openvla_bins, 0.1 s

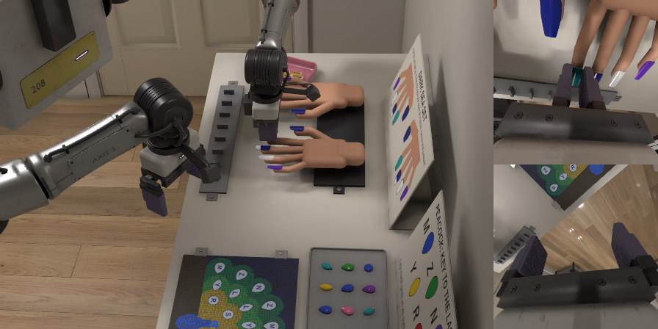R -119 39 1392, 6 74 67, -58 57 -58, 94. L 48 -71 1802, 6 74 67, -10 67 -73, 14. Base. Camera 1232, -6 -74 -67

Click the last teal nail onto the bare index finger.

128 128 128 128 128 128 255 128 130 130 129 128 128 1 128 128 128
